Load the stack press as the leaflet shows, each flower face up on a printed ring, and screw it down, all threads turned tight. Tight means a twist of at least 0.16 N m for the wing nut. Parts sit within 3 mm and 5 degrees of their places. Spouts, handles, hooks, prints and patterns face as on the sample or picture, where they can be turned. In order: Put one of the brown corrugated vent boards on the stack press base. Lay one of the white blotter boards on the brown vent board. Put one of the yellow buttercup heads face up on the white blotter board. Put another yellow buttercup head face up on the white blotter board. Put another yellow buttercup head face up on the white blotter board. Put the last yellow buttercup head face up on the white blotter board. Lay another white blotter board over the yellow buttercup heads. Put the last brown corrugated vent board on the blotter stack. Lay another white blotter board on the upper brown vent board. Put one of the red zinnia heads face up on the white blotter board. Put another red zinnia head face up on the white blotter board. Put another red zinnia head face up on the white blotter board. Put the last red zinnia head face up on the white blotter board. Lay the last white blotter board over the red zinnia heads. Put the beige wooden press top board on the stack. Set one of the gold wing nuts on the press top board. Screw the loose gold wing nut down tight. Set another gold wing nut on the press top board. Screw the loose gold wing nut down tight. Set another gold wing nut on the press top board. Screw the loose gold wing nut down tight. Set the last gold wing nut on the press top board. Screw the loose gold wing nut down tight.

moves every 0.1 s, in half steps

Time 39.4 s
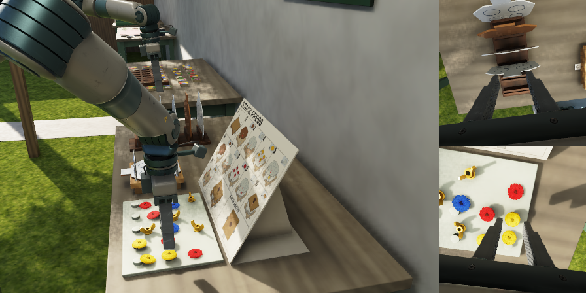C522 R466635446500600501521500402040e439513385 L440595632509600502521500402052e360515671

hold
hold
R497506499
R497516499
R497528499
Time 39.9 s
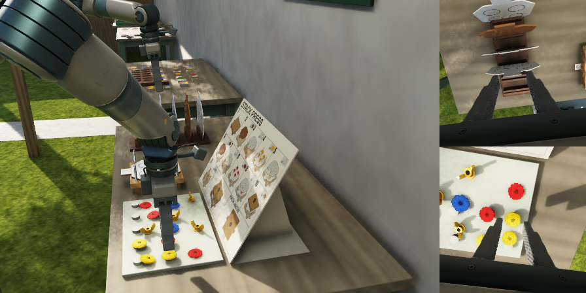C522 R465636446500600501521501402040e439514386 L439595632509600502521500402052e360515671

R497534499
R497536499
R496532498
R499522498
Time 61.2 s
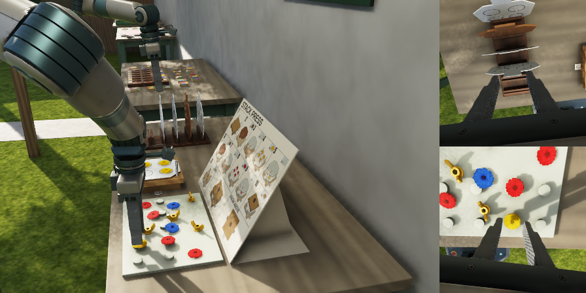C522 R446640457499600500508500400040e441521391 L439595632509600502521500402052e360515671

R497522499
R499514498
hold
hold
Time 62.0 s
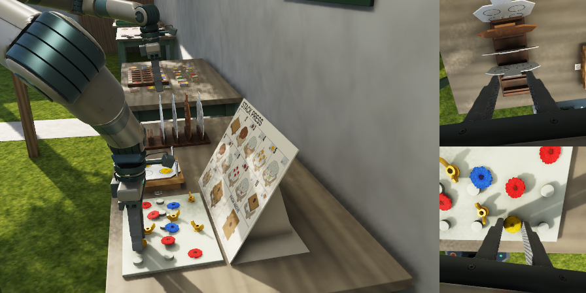C522 R446644457500600500508500400036e441523391 L439595632509600501521500402052e360515671

R497498499500500500497
hold
R499500498500500500497
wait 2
R499498498500500500496
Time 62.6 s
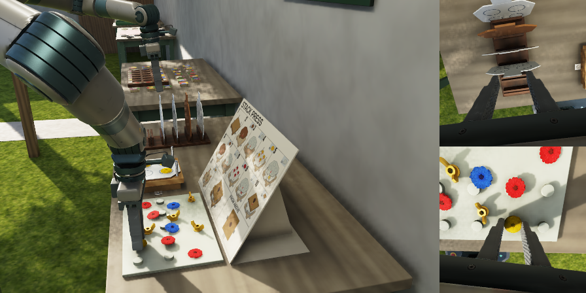C522 R446644457500600500508500400032e441523391 L439595632509600501521500402052e360515671

R499488498500500500509e506492506
R499474503e507480500
R497454517e512476507
R493440536e518474517
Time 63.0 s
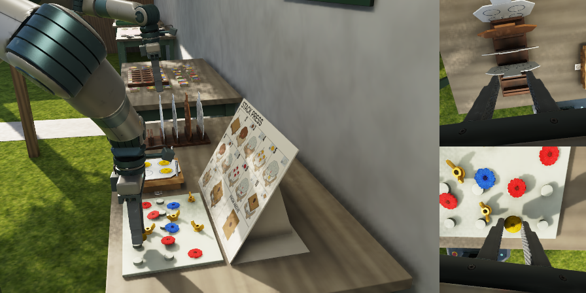C522 R446641458500600500508500400033e442521391 L440595632509600502521500402052e360515671

R489440567e531484539
R488450594e544498569
R487462614e552508593
R484470621e552512603
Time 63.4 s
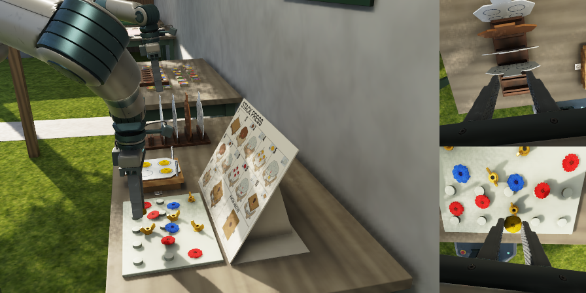C522 R445631475500600500508500400033e448519400 L439595632509600502521500402052e360515671

R484474621e548512608
R483478619
R485480618
R484480616
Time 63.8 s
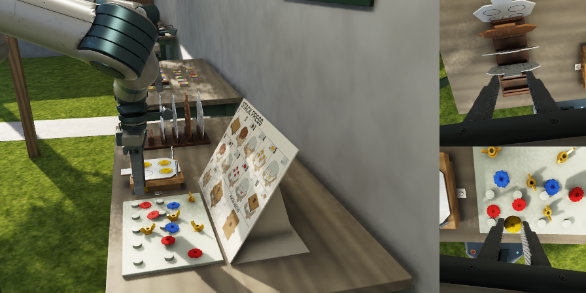C522 R442628496500600500508500400033e456522419 L439595632509600501521500402052e360515671

R485482618e526510615
R484482616
R487484617
R486486615
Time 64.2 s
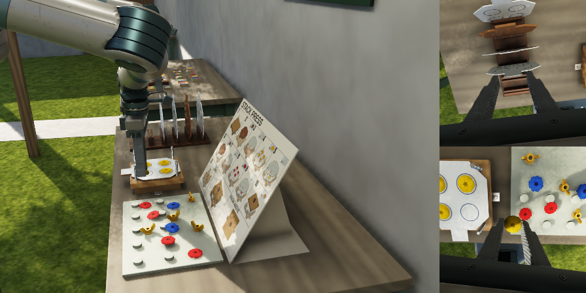C522 R441625514500600500508500400033e460524439 L439595632509600501521500402052e360515671

R484488614502500499500e503510613
R484490607e500506608
R488492587
R491494562
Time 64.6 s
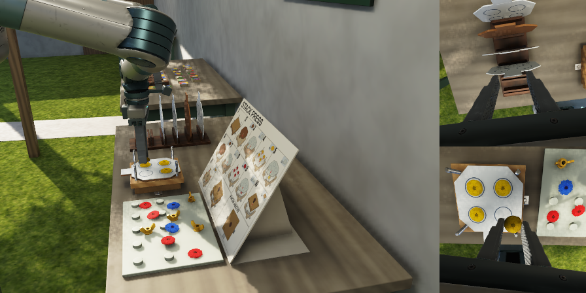C522 R438624534500600500508500400033e460525458 L439595632509600501521500402052e360515671

R495496532
hold
R498498501500500500500
hold
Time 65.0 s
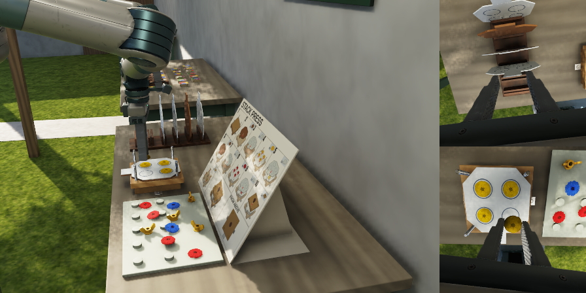C522 R438623538500600500508500400033e460526461 L439595632509600501521500402052e360515671

hold
R498508501 L499502498501500504500
R498520504 L499506498499500510500
R496542505 L502512499497500521500
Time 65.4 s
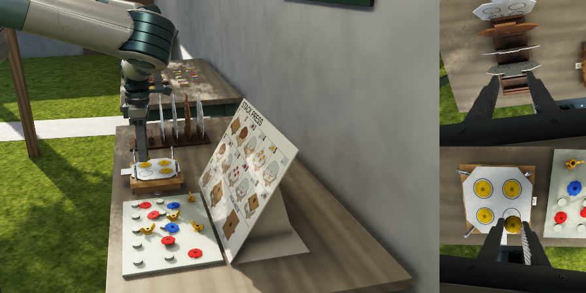C522 R438626539500600500508500400033e460527462 L439596632505600501521500402052e361516671

R498556504 L504516499494500531500
R497558502 L506520498493500536500
R500550500 L505522497492500539500
R497534499 L505524497493500536500
